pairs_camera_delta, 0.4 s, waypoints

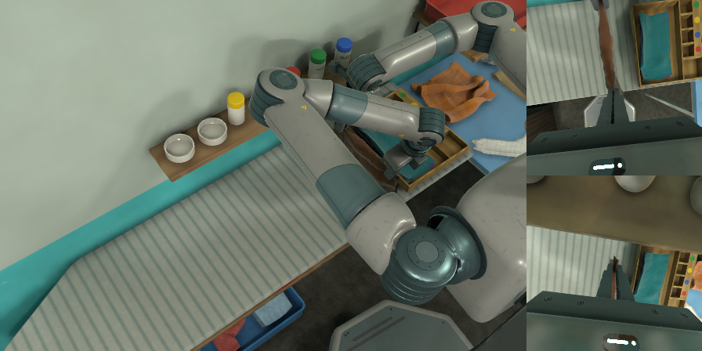R 219 -139 1472, -8 38 92, 81 -52 28, 9. L 333 -6 1386, -9 38 92, 81 -51 29, 2. Base. Camera 1312, 2 -57 -82

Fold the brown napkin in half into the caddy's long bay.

R: position x=+0 y=+0 z=+0 grip=-4 | L: position x=+0 y=+0 z=+0 rotation rx=+0.0 ry=+0.0 rz=+0.1 grip=+3 | base forward=+0 left=+0 turn_left=+0.0
